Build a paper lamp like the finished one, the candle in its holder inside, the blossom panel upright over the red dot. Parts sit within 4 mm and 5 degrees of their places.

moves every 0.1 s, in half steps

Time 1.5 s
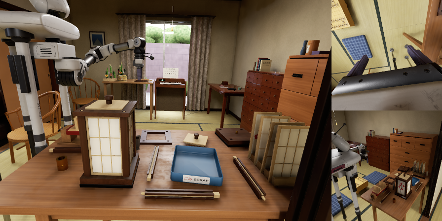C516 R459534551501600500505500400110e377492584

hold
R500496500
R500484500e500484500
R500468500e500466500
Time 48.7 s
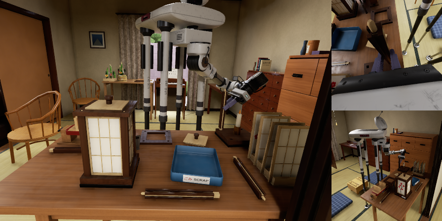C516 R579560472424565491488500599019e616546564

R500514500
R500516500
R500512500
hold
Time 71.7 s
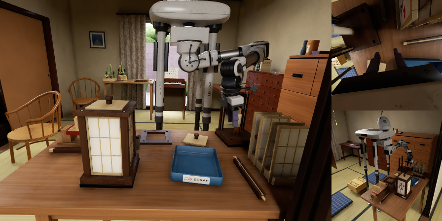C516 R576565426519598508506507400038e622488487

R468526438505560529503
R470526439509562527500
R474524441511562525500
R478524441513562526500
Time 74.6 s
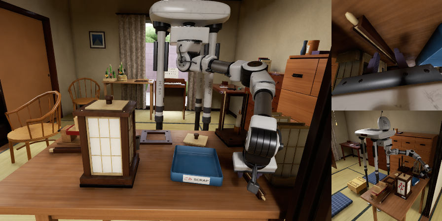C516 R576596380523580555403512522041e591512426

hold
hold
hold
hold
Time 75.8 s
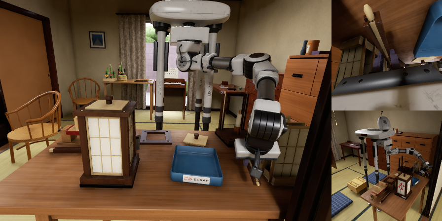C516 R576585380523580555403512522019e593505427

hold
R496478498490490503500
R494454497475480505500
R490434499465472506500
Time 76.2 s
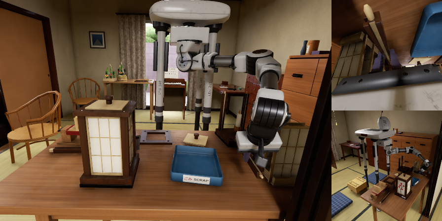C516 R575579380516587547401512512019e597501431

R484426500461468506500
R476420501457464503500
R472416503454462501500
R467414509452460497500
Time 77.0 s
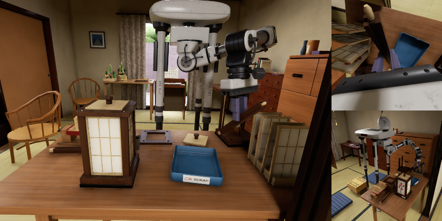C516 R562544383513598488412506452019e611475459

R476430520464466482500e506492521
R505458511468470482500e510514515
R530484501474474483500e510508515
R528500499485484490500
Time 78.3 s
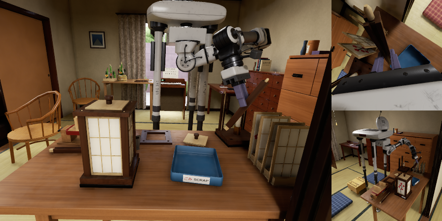C516 R572537394532591474432503427019e613475476

B476462561
B475459566
B474457568
B475457567
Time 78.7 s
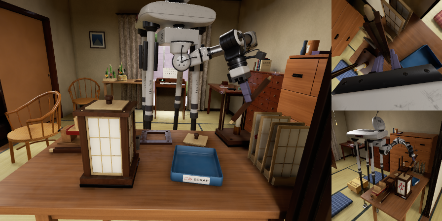C516 R584537414536591481446503416019e609475502

B476459564
B478463559
B480468552
B484474543
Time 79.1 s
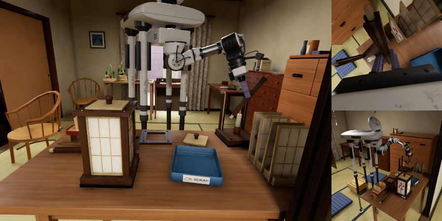C516 R591537433539591487462503408019e601475525

B488480532
B492488519
B497495508
hold
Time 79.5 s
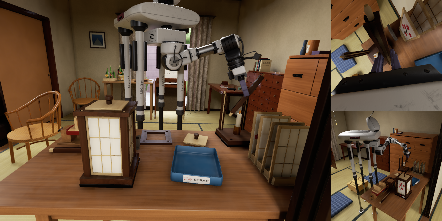C516 R593536441540591490468503405019e597475533

hold
hold
hold
hold
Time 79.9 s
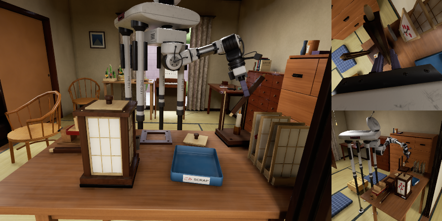C516 R593537441540591490468503405019e597475533

hold
R524512505495490489500
R545524511492480477500
R553532512491476473500
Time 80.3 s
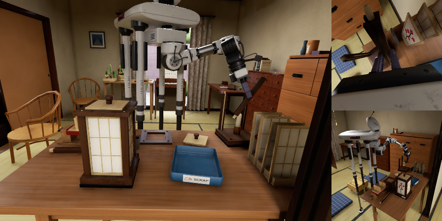C516 R596538441544589490472503404019e597475533

R551536510491476471500
R547538511493476471500
R543540511495478471500
R539544510497476472500
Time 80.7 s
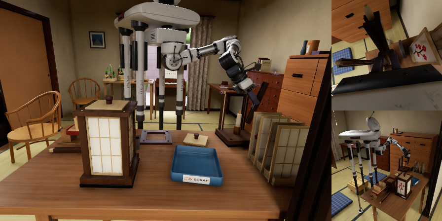C516 R608547444565576495492501400019e598476529

R533546510499476472500e511532449
R525546507499476470500
R519544506499478472500
R510528503500488482500
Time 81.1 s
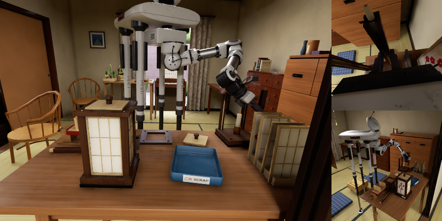C516 R614557445579561507509500400019e600483517

R502510502501496494500
hold
hold
R494504499
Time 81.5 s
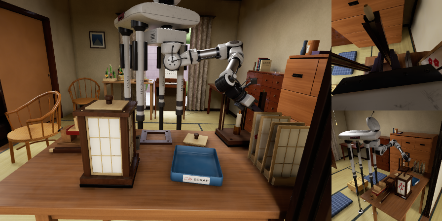C516 R614558446580559509511499401019e600484515

R488506499
R484506498
R484506498e498490486
R492506499e494484481
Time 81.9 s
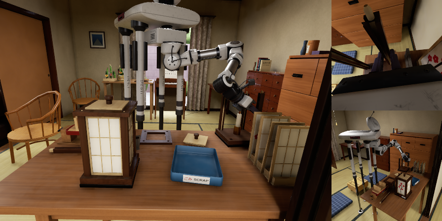C516 R611560446580559509511500401019e600484513

R500504498e495478489
R506506501
R506506501
R504506500
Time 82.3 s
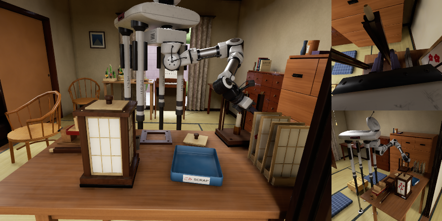C516 R612561445580559509511500401019e599482512

R504504500
R502504500
R500504500
R498506500
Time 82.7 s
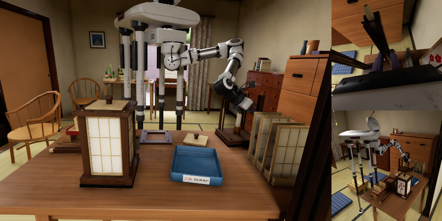C516 R612562445580559509511500401019e600483512

R498504500
R498502500
hold
hold
R500508500
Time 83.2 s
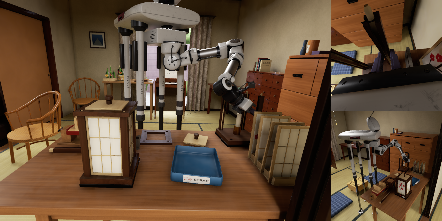C516 R612562445581559509511500401019e600483511

R500516500
R500516500
R498512500
hold
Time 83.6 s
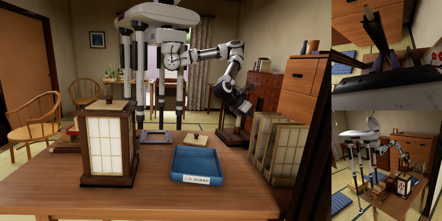C516 R612565445581559509511500401019e600485510

hold
R500502500
hold
R500502500500500502519
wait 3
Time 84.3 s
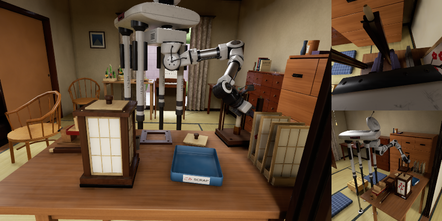C516 R612566445580559509511500401026e600485510

hold
hold
hold
hold
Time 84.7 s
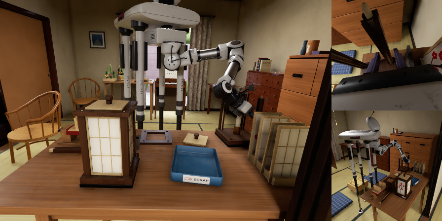C516 R612566445580559509511500401038e600485511

hold
hold
hold
hold
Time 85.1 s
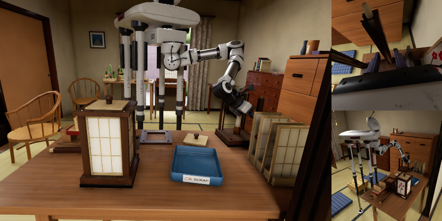C516 R612566445580559509511500401038e600485511

hold
hold
hold
hold
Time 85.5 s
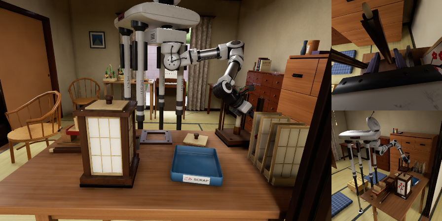C516 R612566445580559509511500401038e600485511

hold
hold
hold
hold
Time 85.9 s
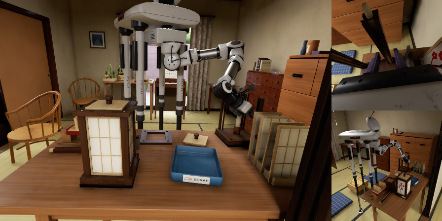C516 R612566445580559509511500401038e600485511

hold
hold
R482484498
R464466496
R441450490500500502500
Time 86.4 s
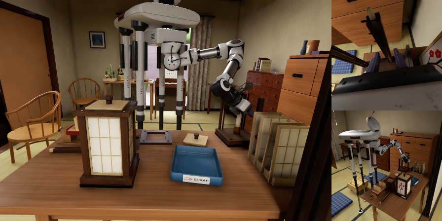C516 R608562445580559508511500401038e599483510

R425448488500500504500
R406464480501500512500e483468452
R394486475500498518500e484478442
R388498472500498522500e479484433
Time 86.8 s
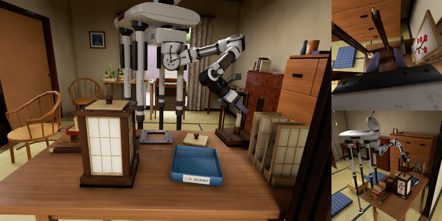C516 R590555441575565509511500401038e597478501

R386504472499500524500e477488433
R386504472499500524500
R386506472500500522500e473498431
R386506472502500522500e467492430
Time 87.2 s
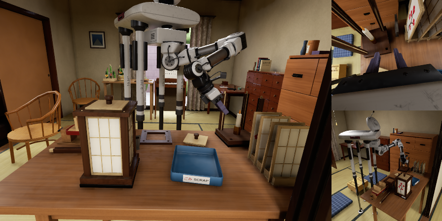C516 R566555436564577509511502401038e592477487

R386506472502500522500e467502432
R388508474499498524500
R394508475500498522500
R408508478500500520500
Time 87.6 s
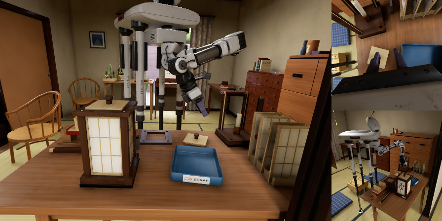C516 R545557431552585509511504401038e585479473

R425506482500500516500e474506459
R459504490e480494476
R486500497
hold
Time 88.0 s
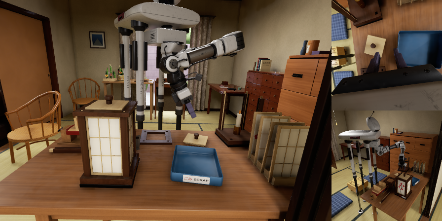C516 R533558428545589510511506401038e581480467

R500500500
hold
B499498500
B496493500
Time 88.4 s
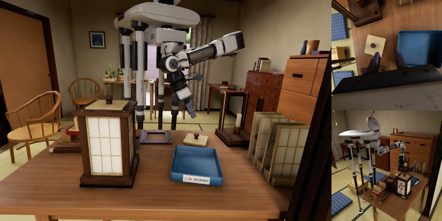C516 R532558428545589510511505401038e581480467

B492487500
B489482500
B487477500
B484472500
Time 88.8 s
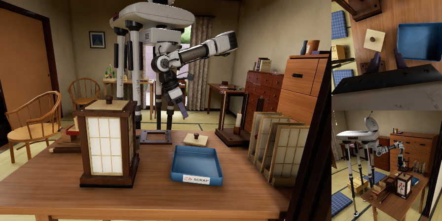C516 R523558428545589510511505401038e573480468

B481468500
B479465499
B478462499
B477459500
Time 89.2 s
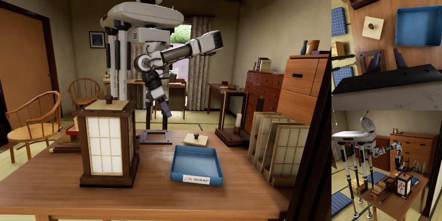C516 R505558428545589510511505401038e556480467

B475457500
B474456500
B474456500
B474456500
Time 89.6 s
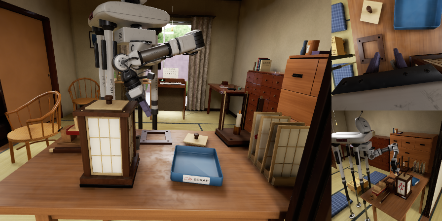C516 R484557428545589510511505401038e535480467

B474457499
B475458499
B477460500
B479462500
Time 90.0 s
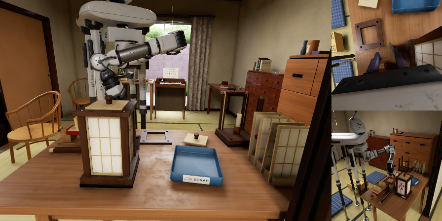C516 R463557428545589510511505401038e514480467

B480465500
B482469500
B484474500
B487479500
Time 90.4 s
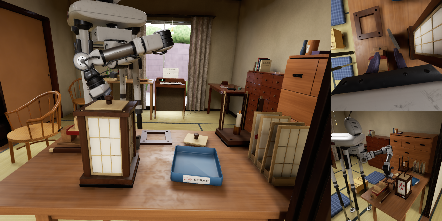C516 R449558428545589510511505401038e499480467

B490483500
B494488500
B497494500
hold
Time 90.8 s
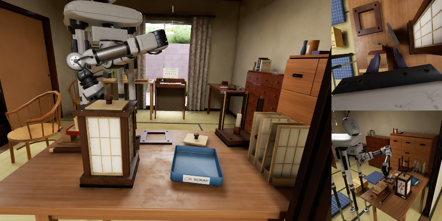C516 R444558428545589510511505401038e493480467

hold
hold
hold
hold
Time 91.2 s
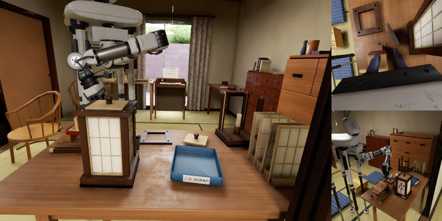C516 R444558428545589510511505401038e493480467

hold
R469502493499500506500
R437506485501500512500
R412510478500500518500
